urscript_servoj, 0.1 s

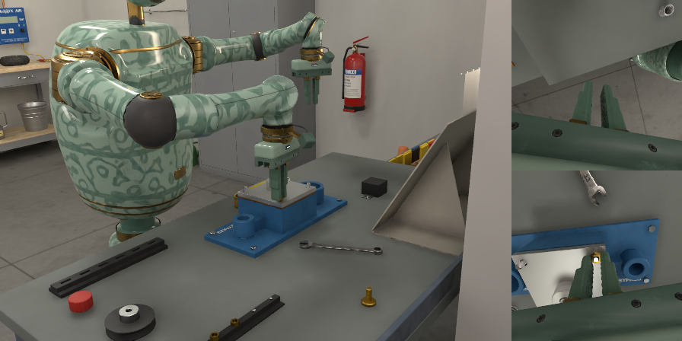R joints 87 35 -86 102 -134 110 46, 473 -142 101, 0 0 -100, -24 -97 0, 12. L joints 93 72 -73 114 140 -128 34, 419 361 212, 0 0 -100, -80 -59 0, 13. Torso joints 329. Base. Camera 799 -1126 491, -34 89 -31, 94 35 -4
servoj([1.5239, 0.6085, -1.5019, 1.7849, -2.3305, 1.9130, 0.7992]) # right
rq_move(227) # right
servoj([1.6255, 1.2498, -1.2800, 1.9827, 2.4406, -2.2333, 0.5999]) # left
rq_move(225) # left
set_torso([0.329])
set_base([0.000, 0.000, 0.0000])

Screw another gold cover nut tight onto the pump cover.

servoj([1.4719, 0.6010, -1.4359, 1.7776, -2.3949, 1.9733, 1.1934]) # right
rq_move(254) # right
servoj([1.6258, 1.2483, -1.2807, 1.9826, 2.4404, -2.2337, 0.6013]) # left
set_base([0.000, 0.000, -0.0003])
